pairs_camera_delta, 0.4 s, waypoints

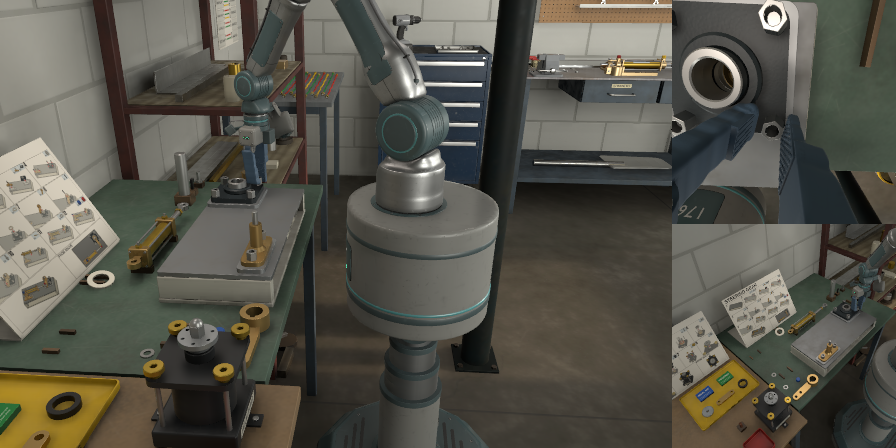R -206 -126 1522, 1 92 40, 33 -38 86, 27. Base. Camera 1441, 0 -91 -41

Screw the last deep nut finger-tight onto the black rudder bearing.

position x=-5 y=-1 z=+2 rotation rx=-0.2 ry=-22.3 rz=-10.1 grip=+1 | base forward=+0 left=+0 turn_left=+0.0
